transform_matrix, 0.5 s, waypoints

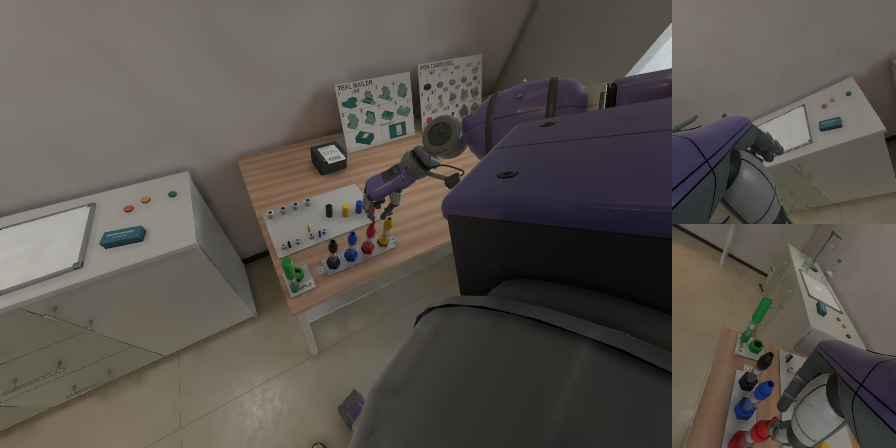R 293 -394 163, 0 -1 -100, 66 75 0, 3, tips 15 33 124, 16 60 126, 6 44 74, -10 40 66. L 447 265 445, 0 0 -100, -100 0 0, 96, tips 15 12 123, 21 -106 124, 4 -106 125, -13 -107 122. Base. Head -45 50. Camera 102 -54 579, 45 -45 -77, -71 -71 0
right matrix: -0.750 0.661 -0.001 0.293 0.661 0.750 -0.006 -0.394 -0.004 -0.005 -1.000 0.163; gripper: 0.003; thumb: 0.015 0.033 0.124; index: 0.016 0.060 0.126; middle: 0.006 0.044 0.074; ring: -0.010 0.040 0.066
left matrix: 0.001 -1.000 0.002 0.447 -1.000 -0.001 -0.002 0.265 0.002 -0.002 -1.000 0.445; gripper: 0.096; thumb: 0.015 0.012 0.123; index: 0.021 -0.106 0.124; middle: 0.004 -0.106 0.125; ring: -0.013 -0.107 0.122
base: 0.000 0.000 0.000
head: -0.785 0.873

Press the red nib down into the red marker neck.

right matrix: -0.938 0.347 0.003 0.290 0.347 0.938 -0.003 -0.391 -0.004 -0.002 -1.000 0.163; gripper: 0.001; thumb: 0.015 0.040 0.124; index: 0.017 0.052 0.126
left matrix: 0.001 -1.000 0.002 0.447 -1.000 -0.001 -0.002 0.264 0.002 -0.002 -1.000 0.445
